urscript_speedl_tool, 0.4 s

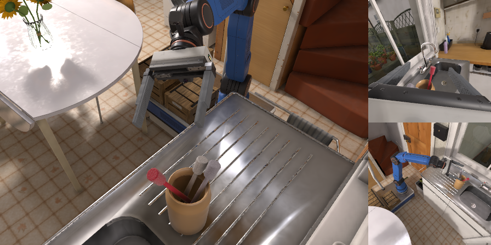R -34 449 396, -19 26 -95, -91 32 27, 128. Camera 762, 0 75 66, 100 0 0

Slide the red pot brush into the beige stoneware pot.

halt
